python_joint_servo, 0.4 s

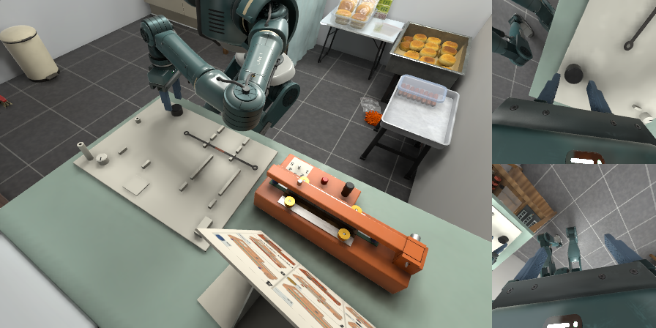R joints 147 48 -115 109 -50 98 -125, 357 -214 269, 0 0 -100, 0 -100 0, 110. L joints 79 46 -74 128 -92 101 30, 344 149 55, 1 0 -100, 78 62 1, 52. Torso joints 247. Base. Camera 519 800 561, -36 -50 -79, -83 55 2
right.servo_j([2.570, 0.840, -2.008, 1.903, -0.867, 1.708, -2.177])
right.gripper.move(0.110)
left.servo_j([1.385, 0.796, -1.290, 2.239, -1.597, 1.766, 0.520])
left.gripper.move(0.052)
torso.move(0.247)
base.move(0.000, 0.000, 0.000)

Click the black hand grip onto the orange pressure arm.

left.servo_j([1.332, 0.816, -1.321, 2.259, -1.663, 1.724, 0.506])
